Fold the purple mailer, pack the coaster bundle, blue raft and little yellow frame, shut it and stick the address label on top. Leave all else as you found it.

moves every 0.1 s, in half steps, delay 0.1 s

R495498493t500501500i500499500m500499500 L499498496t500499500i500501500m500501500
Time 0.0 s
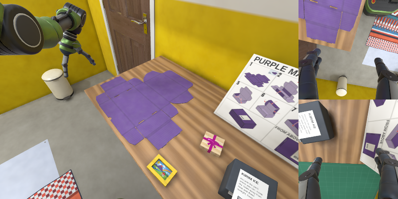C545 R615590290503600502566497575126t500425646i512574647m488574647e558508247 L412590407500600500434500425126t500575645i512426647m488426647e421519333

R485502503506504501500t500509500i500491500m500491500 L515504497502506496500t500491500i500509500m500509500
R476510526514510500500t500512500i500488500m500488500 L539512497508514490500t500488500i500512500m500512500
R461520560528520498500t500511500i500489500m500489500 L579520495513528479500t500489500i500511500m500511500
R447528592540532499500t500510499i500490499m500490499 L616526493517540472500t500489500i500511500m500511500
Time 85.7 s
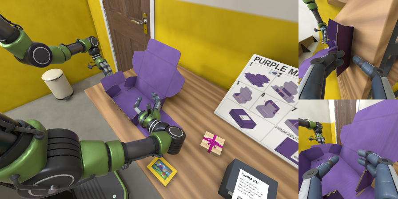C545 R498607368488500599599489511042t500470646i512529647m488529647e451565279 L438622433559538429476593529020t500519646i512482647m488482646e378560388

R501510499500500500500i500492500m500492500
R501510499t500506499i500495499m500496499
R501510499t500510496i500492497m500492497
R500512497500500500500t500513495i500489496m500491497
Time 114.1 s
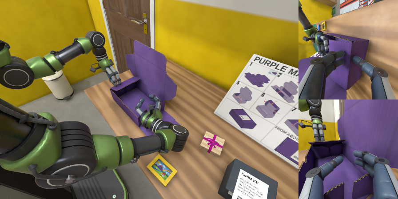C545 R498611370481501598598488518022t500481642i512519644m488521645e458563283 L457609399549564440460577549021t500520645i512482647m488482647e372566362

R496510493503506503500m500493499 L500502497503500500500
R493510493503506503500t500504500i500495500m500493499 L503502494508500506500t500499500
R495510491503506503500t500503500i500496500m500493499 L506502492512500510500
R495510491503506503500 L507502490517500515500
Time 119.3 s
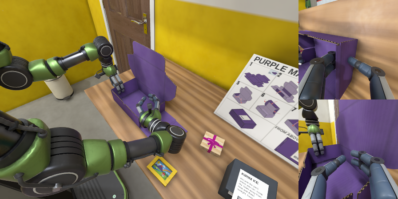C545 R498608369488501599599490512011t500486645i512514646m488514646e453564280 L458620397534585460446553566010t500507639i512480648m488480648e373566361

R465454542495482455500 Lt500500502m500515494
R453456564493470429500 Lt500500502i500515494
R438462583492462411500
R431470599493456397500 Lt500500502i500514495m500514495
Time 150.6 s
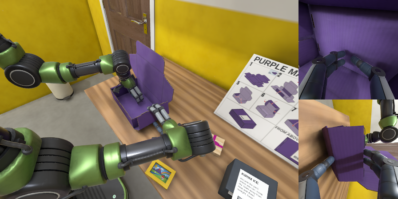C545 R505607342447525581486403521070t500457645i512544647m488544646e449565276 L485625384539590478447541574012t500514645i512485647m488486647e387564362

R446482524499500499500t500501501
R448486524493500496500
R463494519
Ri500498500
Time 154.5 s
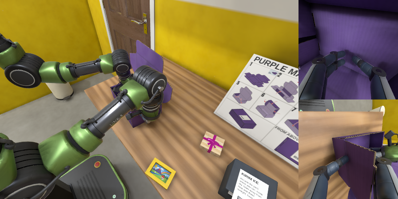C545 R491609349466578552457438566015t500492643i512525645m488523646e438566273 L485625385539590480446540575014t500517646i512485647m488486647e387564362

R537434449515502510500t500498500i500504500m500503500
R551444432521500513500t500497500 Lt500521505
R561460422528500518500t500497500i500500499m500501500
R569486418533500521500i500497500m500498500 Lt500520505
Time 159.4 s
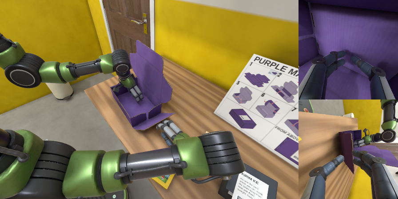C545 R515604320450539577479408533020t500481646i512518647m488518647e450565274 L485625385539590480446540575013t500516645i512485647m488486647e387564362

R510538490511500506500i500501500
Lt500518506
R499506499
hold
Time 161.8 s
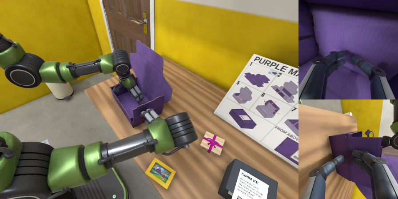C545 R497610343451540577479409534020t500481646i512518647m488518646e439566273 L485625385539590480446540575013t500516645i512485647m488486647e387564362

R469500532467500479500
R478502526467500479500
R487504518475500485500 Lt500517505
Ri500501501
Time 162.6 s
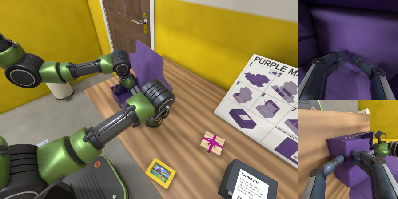C545 R491609349459564565466423554020t500481646i512517646m488518647e436566272 L485625385539590480446540575013t500516645i512485647m488486647e387564362

R499504501493500496500t500498500i500504501m500503501
R496506507480500488500m500502500
R493508510471500481500
R490510512465500478500i500503501
R491510511462500475500
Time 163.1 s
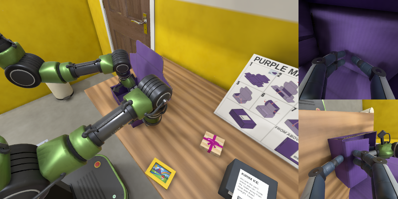C545 R491610350462571560462429560023t500479646i512520647m488519646e436566272 L485625385539590480446540575013t500516645i512485647m488486647e387564362

R491514511461500476500
R493518510460500475500
R493524510461500476500t500501500 Lt500517505
R494528508461500476500i500499500
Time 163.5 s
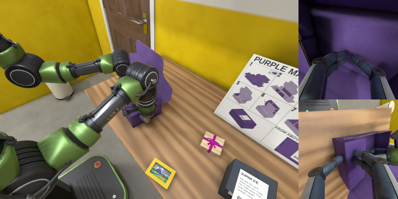C545 R490611351473586543454449573025t500479646i512522647m488520646e438566274 L485625385539590480446540575013t500516645i512485647m488486647e387564362

R494534508460500478500i500499499
R496534507465500481500i500498499
Rt500502499m500499500
Ri500498499m500498500
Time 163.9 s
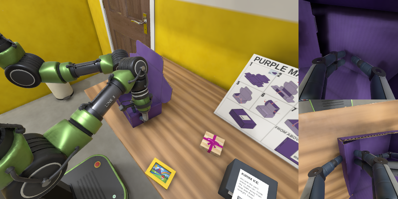C545 R489615352485596524449472581026t500478646i512521647m488521647e441566279 L485625385539590480446540575013t500516645i512485647m488486647e387564362

hold
hold
Rt500506498i500497499m500496499
Rt500510497i500493499m500493498 Lt500517506
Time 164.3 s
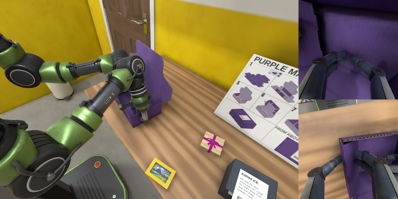C545 R489616352488597519448477582025t500478645i512520646m488520647e441566280 L485625385539590480446540575013t500515645i512485647m488486647e387564362

Rt500514496i500491498m500491497
Rt500513496m500491497
Rt500511496i500494498m500494498
Rt500507497i500498499m500498499
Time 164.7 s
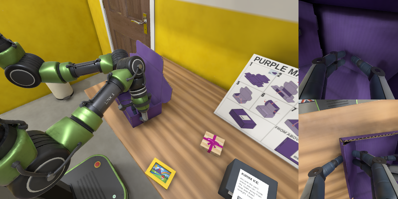C545 R489617352488597519448477583018t500481645i512516646m488516645e441566280 L484625385539590480446540575013t500515646i512485647m488486647e387564362

Rt500505499i500501500m500501501
Rt500503500i500502501m500503501 Lt500517504
Rt500502500i500502501
Rt500502500i500502501 Lt500518504
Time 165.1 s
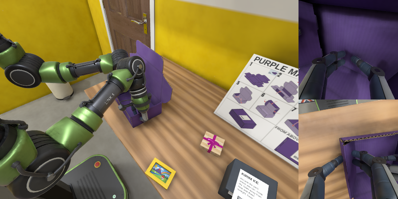C545 R489616352488597519448477583019t500480645i512516646m488516646e441565280 L484625385539590480446540575013t500515646i512485647m488486647e387564362

Rt500502499i500502500m500502500
hold
Rt500502500
Rt500505499i500498500m500498500
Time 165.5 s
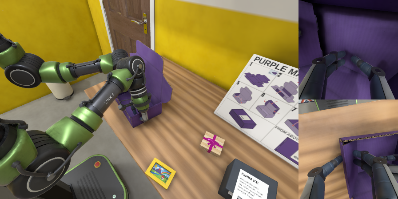C545 R489616352488597519448477582023t500479645i512519646m488519646e442565280 L485625385539590480446540575013t500515646i512485647m488486647e387564362

R500508500t500510497i500494498m500494498 Lt500518504
R502514496500498500500t500517493i500488496m500488496
R504522493501498501500t500523490i500484494m500484494
R506524492507498504500
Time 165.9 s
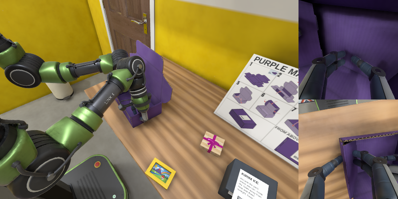C545 R489617352488597519448477582019t500481644i512517645m488517645e441566280 L485625385539590480446540575013t500516645i512485647m488486647e387564362

R504524493514500512500m500488496
R504524493522500515500t500516494i500487495m500487496
R506524492526500519500t500514495i500486495
R506524492532500522500t500514495i500486495
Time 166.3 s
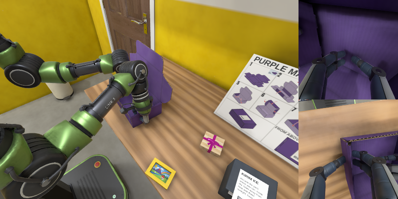C545 R490618350484596525449470581011t500488641i512515645m488515645e441566278 L485625385539590480447540575014t500516645i512485647m488486647e387564362

R506524492532500522500
R503522494524500516500 Lt500517505
hold
hold
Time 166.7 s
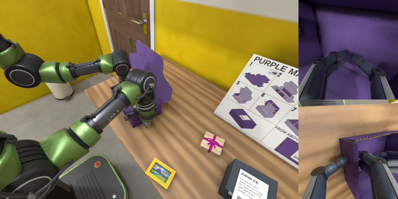C545 R491619349475588540453452574008t500493639i512518646m488518646e438566274 L485625385539590480447540575013t500516645i512485647m488486647e387564362

hold
Lt500517505
R499512501t500514494i500478491m500478491
R499506501t500515493i500477490m500477490
R499502501
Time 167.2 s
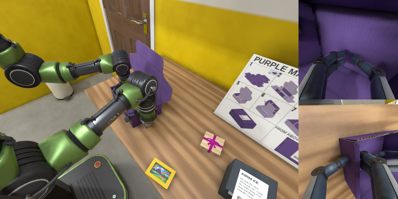C545 R491619349474587542453450573008t500493639i512518646m488518646e438566274 L485625385539590480447540575013t500516645i512485647m488486647e387564362

R499498501t500516492 Lt500517505
Lt500517505
hold
R500500500
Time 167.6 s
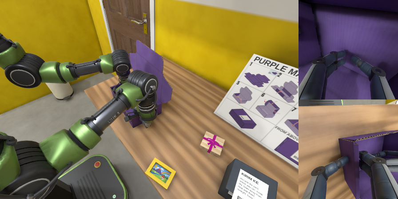C545 R491619349474587542453451573007t500493639i512517646m488517646e438566274 L485625385538590480446540574013t500515645i512485647m488486647e387564362

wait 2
R500502500t500512494i500482492m500482492 L496502490
R500504500t500508497i500486494m500486494 L496476490
R500506500t500505499i500488495m500488495 L496462490
R500508500t500503500i500490496m500490496 L499454490494500497500t500511502
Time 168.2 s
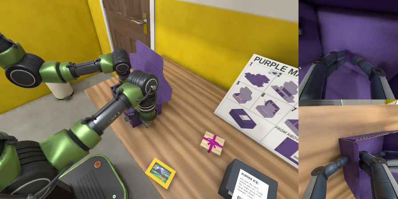C545 R491619349473587542453451573007t500493639i512517646m488517646e438566273 L485624384538590479447540574018t500521648i512485647m488486647e387564362

Rt500501501i500491497m500491497 L519440468480496488500t500496499
Rt500501501 L541428442465490478500t500487496
Rt500500501i500492497m500492497 L559426422455488473500t500486496
L564432417454490472500t500490497
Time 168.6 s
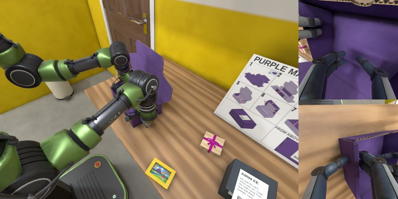C545 R491619350473587542453450573009t500492640i512518647m488518647e438566273 L487615380543586472447549570023t500526649i512485647m488486647e387564362

Rt500500501i500493497m500493497 L560442418457492475500
L556450422458492476500
Rt500499501 L554460426457490475500
L550472431457490475500
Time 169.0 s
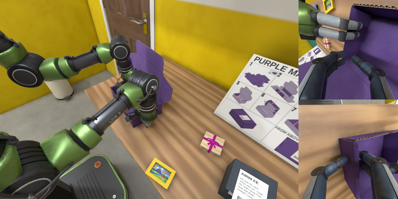C545 R491619350473587542453450573010t500492640i512519647m488519647e438566273 L498604366556570456452571552014t500516646i512485647m488486647e389563362

L535492450466494482500
L518508472
Rt500501500i500494498m500494498 L506512489
L499510496497500497500
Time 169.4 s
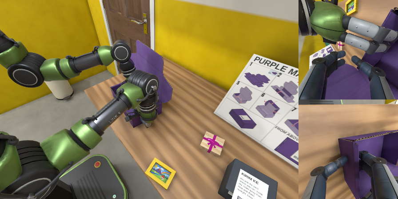C545 R491619350473587542453450573011t500490640i512518646m488518646e438566273 L505601357565554447458584535013t500516646i512485647m488486647e389563362

hold
hold
hold
L501512499
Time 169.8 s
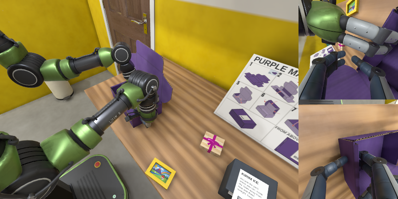C545 R491619350473587542453450573011t500490640i512518646m488518646e438566273 L505602357565553446459585534013t500516646i512485647m488486647e389563362

L503520497
L503526497500498500500
Rt500502500m500495498 L500524500
R497506497 L496524501
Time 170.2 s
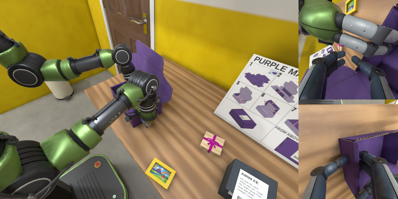C545 R491619350473587542453450573011t500490640i512518646m488518646e438566273 L506604357566553446460585534013t500516646i512485647m488486647e389563362

Ri500495498 L496520504
L496522504
L496522504t500505501
Rt500503500i500493499m500494499 L496524504t500508502
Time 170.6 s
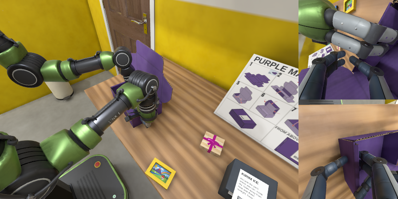C545 R491619350473587542453450573011t500491640i512519646m488519646e438566273 L505606357566553446459585533007t500510644i512485647m488486647e389563362

L496524504t500511504
Lt500515505
Lt500518506
Lt500522507
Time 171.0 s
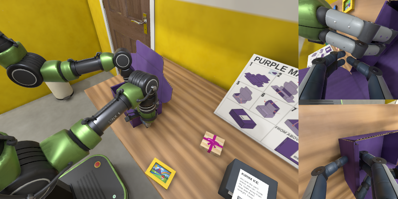C545 R491619350473587542453450573010t500491641i512518647m488519647e438566274 L505608357566552446460585533001t500504641i512485647m488486647e389563362

Lt500524508
Lt500527508
Lt500529508
L497518503t500531508
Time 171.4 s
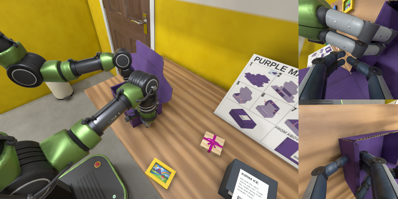C545 R491619350473587542453450573010t500491641i512518647m488518647e438566274 L505608357566552446460585533002t500505641i512485647m488486647e389563362

L497522503t500533508
L496526504t500534508
L496530504t500536508
Rt500505499i500494498m500495499 L496530504t500537507
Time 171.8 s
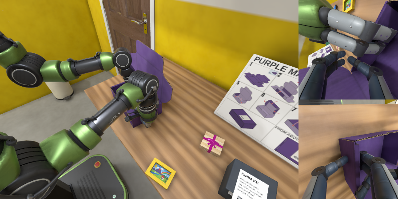C545 R491619349473587542453450573007t500492641i512516647m488516647e438566274 L505607358566552446460585533004t500507642i512485647m488486647e389563362

Rt500506498 L497532503t500539507
Lt500539506
Lt500539506
hold
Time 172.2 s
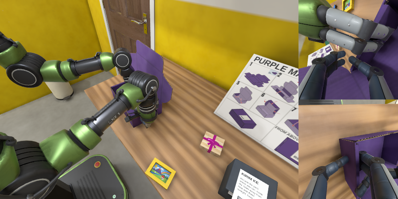C545 R491619349474587542453450573005t500493641i512515647m488515647e438566274 L505608358566552447460585534007t500509643i512485647m488486647e389563362

hold
R496502501t500502499i500498499m500498499
Rt500499500i500500501m500500501
Rt500498500i500502500m500502500
R497502503t500498500i500503500m500503500 L496528501
Rt500497500i500504499m500505499 L497518500
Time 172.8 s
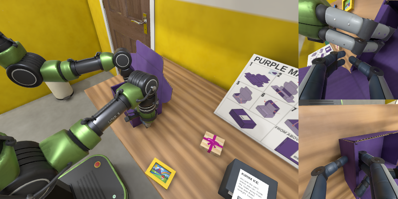C545 R491619349473587542453450573008t500490641i512516647m488516647e438566274 L505608358566553447460585534007t500509643i512485647m488486647e389563362

Rt500492502i500507500m500507500 L499504499
Rt500488504 L499490499
Rt500485504 L497480500
Rt500492503 L494472503
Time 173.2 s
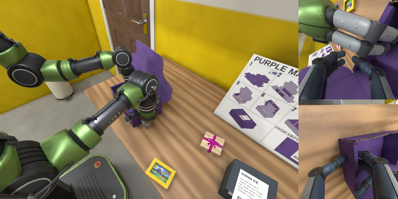C545 R491619350473587542453450573024t500481643i512522647m488522647e438566274 L505605358566552446459585533017t500520647i512485647m488486647e389563362

Rt500497501 L490468504t500525502
L490476501t500517501
Lt500507500
Rm500498499 Lt500497500
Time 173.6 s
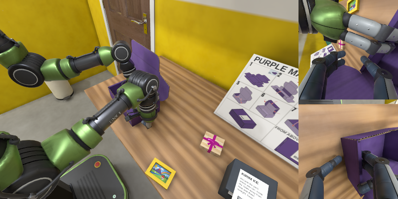C545 R491619350473587542453450573031t500476645i512524647m488525647e438566274 L505601358566553447459585533039t500541650i512485647m488486647e389563362

Lt500490499
Rm500498499 L497500500t500482498
Lt500479497
Lt500483497
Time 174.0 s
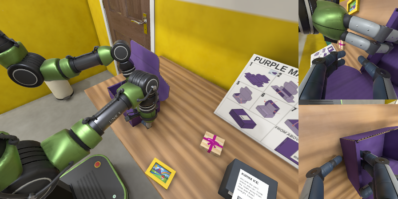C545 R491619350473587542453450573031t500476645i512524647m488523646e438566274 L505600358566553446459585533027t500530649i512485647m488486647e389563362

hold
R494502497
Lt500498499
hold
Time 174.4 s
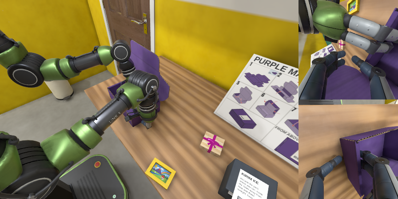C545 R491619350473587542454450573030t500476645i512524647m488523646e438566273 L505600358566553446459585533014t500516646i512485647m488486647e389563362

hold
hold
Rt500491500i500508499m500509500 L493492507t500508500i500492500m500492500
R497496500t500483500i500517499m500517500 L484480518501502499500t500514500i500487500m500486500
R496476501t500475500i500524500m500525500 L474462539507506496500
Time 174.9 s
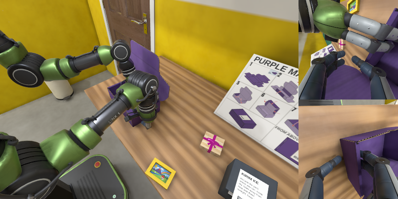C545 R491619350473587542454450573037t500472645i512526647m488526646e438566273 L504600359566553446459585533019t500519646i512482647m488483647e389563362

R494450503t500473500i500528500m500528500 L462450558516512490500
R499422499t500476500i500525500m500525500 L447436581529522478500
R503408492 L431430596540530470500m500499500
R507418485 L417424610549538462500
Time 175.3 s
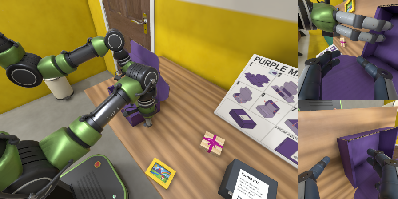C545 R491611350473587542454450573097t500442646i512557647m488557647e438566274 L498591369565553446468584545040t500529646i512473647m488472647e386564363

R516438479500498500500 L405424615555542459500
R543456467500492489500 L399426618556544458500
R579468455501482477500 L399428615559544458500
R616480448495476472500 L405436612556542458500
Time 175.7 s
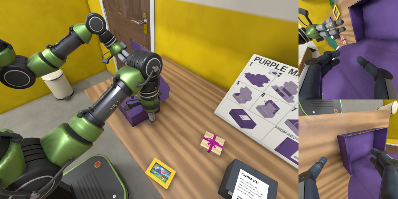C545 R495600346475587542451451572106t500438646i512561647m488561647e439566275 L484578388565554447500570571040t500529646i512472647m488472647e376565362

R644492446488474470500 L414442610553540460500
R661500446479476473500 L424450614552540462500
R667504446474478475500 L432456620550540463500
R668506448471478478500 L434460631553542460500
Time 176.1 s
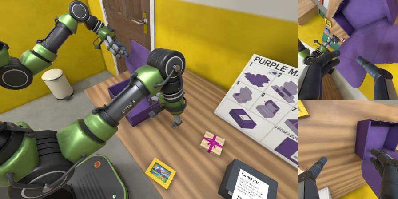C545 R518598338483593533434464566107t500438646i512562647m488561647e446565279 L470569406565555448531543585040t500529646i512472647m488472647e371566362

R667508449471478478500 L437462640553544460500
R667510449471478478500 L444468627548540463500
R664514452468478478500 L455474604539532471500
R648528456469478479500 L470484564526520481500
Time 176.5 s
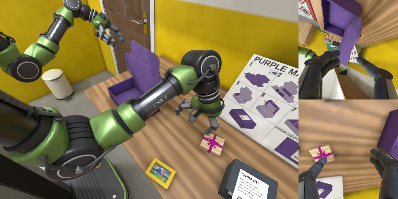C545 R545600329490598516423482562107t500438646i512562647m488561647e460562286 L461563428565556448557510582040t500529646i512472647m488472647e374565370

R624542462471480481500 L484492532
R581546472481486485500
R541540485
R513526493
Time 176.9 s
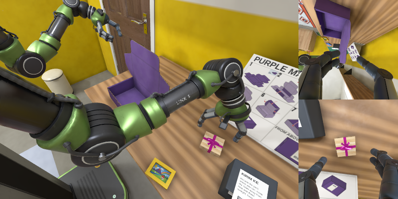C545 R565606324498600501417497555107t500438646i512562647m488561647e472557291 L459561434565556448562500578040t500529646i512472647m488472647e375564375

hold
R497506500499500499500
hold
hold
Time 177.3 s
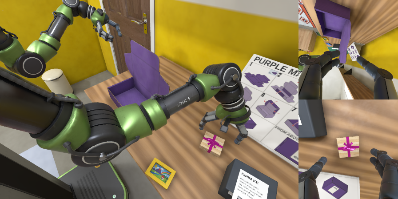C545 R566608323499600500416499554107t500438646i512562647m488561647e473557291 L458561434565556448562500578040t500529646i512472647m488472647e375564375

hold
hold
R497500497
L499502496
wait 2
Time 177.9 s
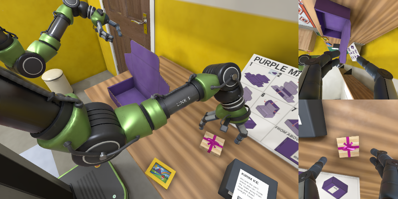C545 R566608323499600500416500555107t500438646i512562647m488561647e473557291 L459561434565556448562500578040t500529646i512472647m488472647e375564375

hold
hold
R493530493
R490560490
R488584490
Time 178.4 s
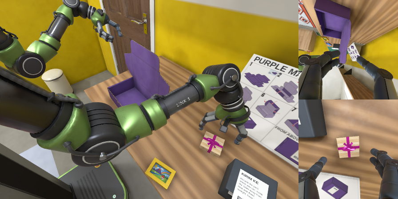C545 R566610323499600500416500555107t500438646i512562647m488561647e472557291 L459561434565556448562500578040t500529646i512472647m488472647e375564375

R492584494
R496572496
R497558497
R497536497
